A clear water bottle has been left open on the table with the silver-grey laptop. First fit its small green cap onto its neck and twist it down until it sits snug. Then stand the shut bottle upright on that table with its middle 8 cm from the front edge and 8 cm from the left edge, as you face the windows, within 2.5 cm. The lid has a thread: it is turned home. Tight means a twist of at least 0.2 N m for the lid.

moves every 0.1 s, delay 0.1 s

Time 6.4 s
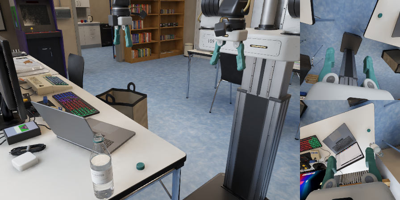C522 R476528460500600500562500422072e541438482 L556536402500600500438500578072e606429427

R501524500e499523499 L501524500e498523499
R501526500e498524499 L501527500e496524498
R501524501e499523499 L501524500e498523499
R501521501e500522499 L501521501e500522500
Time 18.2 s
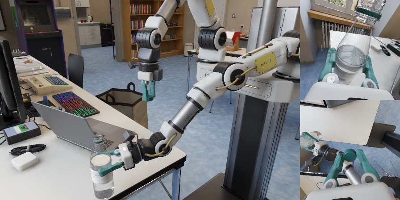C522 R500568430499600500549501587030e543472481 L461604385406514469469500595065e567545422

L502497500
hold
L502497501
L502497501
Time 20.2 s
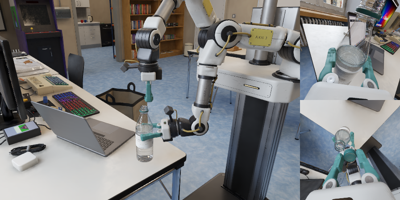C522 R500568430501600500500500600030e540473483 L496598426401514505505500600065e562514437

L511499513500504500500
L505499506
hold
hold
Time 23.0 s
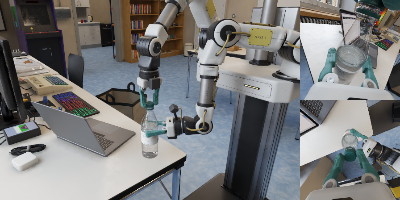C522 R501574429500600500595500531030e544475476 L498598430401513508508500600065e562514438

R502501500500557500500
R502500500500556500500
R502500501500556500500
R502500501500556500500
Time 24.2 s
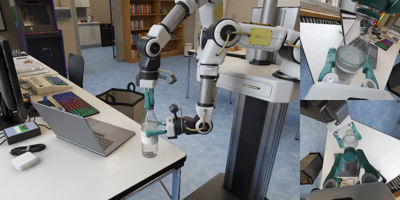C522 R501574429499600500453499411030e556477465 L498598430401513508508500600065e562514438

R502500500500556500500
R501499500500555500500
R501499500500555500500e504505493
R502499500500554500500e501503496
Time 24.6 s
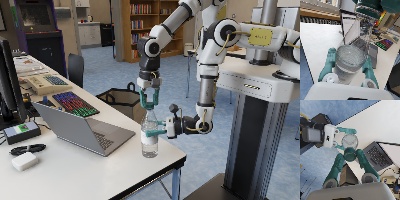C522 R501574429499600500405500470030e559479462 L498598430401514508508499600065e562514438

R502499500500543500500
R501499500500529500500e499502499
R501499500499515500500
hold
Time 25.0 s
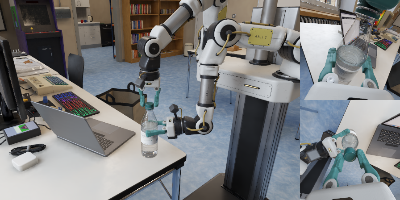C522 R500575429499600500401499513030e559480462 L498598430401513509509500600063e562514438

L500499501
L500498500500499500490
hold
L500498500
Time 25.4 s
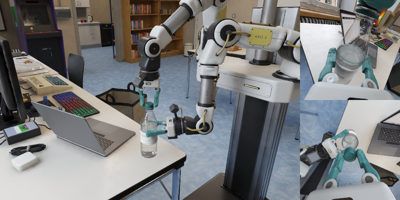C522 R500574429498600500401499514030e559479462 L498598429401513509509500600063e562514438

hold
hold
hold
R503499500500506499500
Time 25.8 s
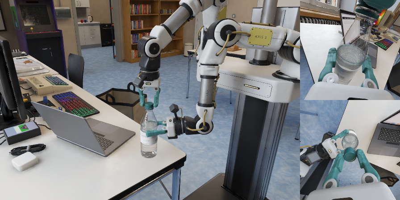C522 R500575429498600500401498514030e559479462 L498598430401513509509500600063e562514438

R503499500500512499500
R503499500500515498500e495500501
R503499500499514498500
R502499501499510499500
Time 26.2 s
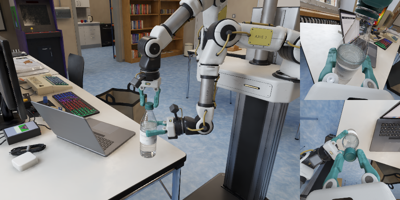C522 R501575429499600500405499530031e559479462 L498598430401513510510500599062e562514438

hold
hold
R502499500
hold
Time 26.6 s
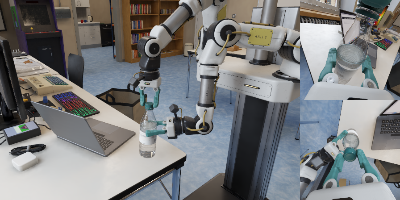C522 R501575429499600500406499533031e559479462 L498598430401513509509500600062e562514438

R502499500500502499522
hold
hold
hold
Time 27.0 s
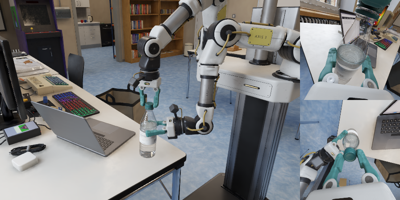C522 R501575429500600500406500534036e559479462 L498598429401513509509500600062e562514438

hold
hold
R500494501500500500500
R500484501
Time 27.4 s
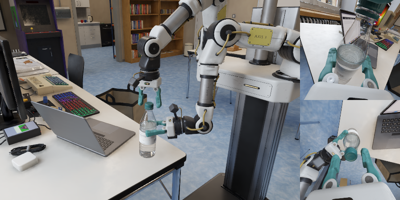C522 R501574429500600500406500535053e559479463 L498598430401514508508500600062e562514438

R497478509
R492479522
R486484535 L505499504
R482487542501500499500 L512500509500499499500
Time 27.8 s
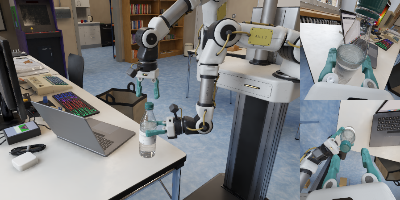C522 R498566437500600500406500535053e559474468 L499598430401514508508500600062e562514438

R482490542 L519501515
R483491541 L525501520500499498500
R486492536500500500500 L525503520
R489493528 L519506516500500499500
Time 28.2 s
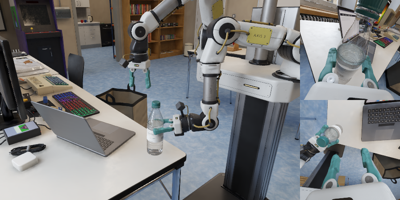C522 R490563453501600500406501535053e555471474 L507599437402517506507500600062e563512441

R493496518 L512509509
L506510504
L503507501
L502503500
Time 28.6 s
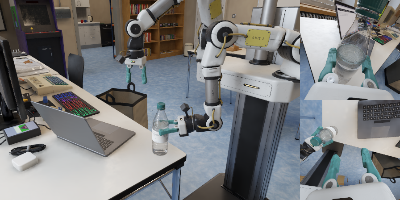C522 R488562458501600500406501535053e554470475 L510603439402517507507500600062e562516442

hold
hold
hold
R501499500
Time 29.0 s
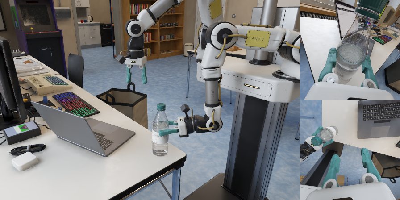C522 R488562458501600500406501535053e554470475 L510603439402517507507500600062e562516442

hold
hold
R502499499 L501500500500500500510
hold
hold
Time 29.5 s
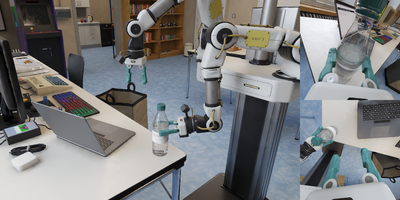C522 R488562458501600500406501535053e554470475 L510603439402517507507500600062e562516442

hold
hold
hold
L507499500e500500504
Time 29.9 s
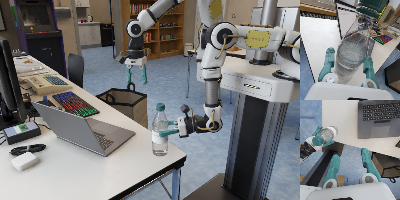C522 R488562458501600500406501535053e554471475 L510604439402517507507500600072e562516442

L518499499
L530497498500501499500
L538495497500501498500
L539493497500500497500
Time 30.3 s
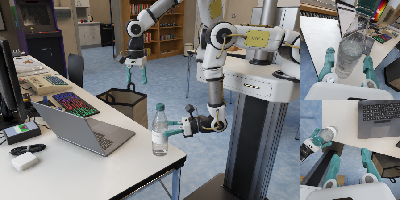C522 R488562458501600500406501535053e554470475 L518603439402518507507500600072e562515442

L533492498500500497500
L523493499
L512496500500500499500
hold
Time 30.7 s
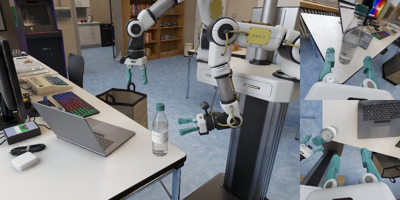C522 R488562458501600500406501535053e554471475 L530601438403522507507500600072e563513442

hold
hold
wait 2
L500500500
L500501500
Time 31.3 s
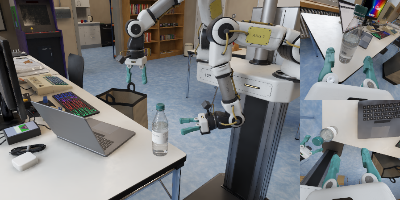C522 R488562458501600500406501535053e554470475 L530601438403522507507500600072e563513442

hold
hold
hold
L501499500
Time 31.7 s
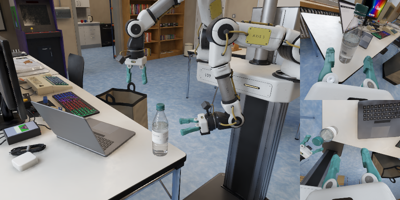C522 R488562458501600500406501535053e554470475 L530601438403522507507500600072e562513442

hold
hold
hold
hold
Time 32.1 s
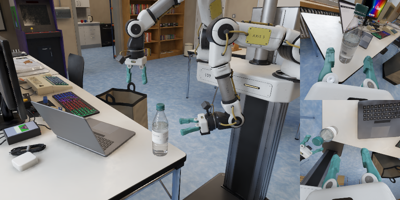C522 R488562458501600500406501535053e554470475 L530601438403522507507500600072e562513442

hold
hold
hold
hold
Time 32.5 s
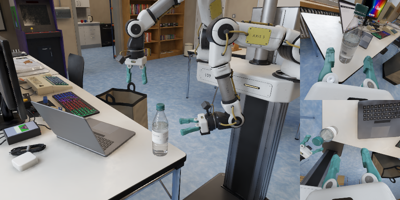C522 R488562458501600500406501535053e554470475 L530601438403522507507500600072e562513442

done
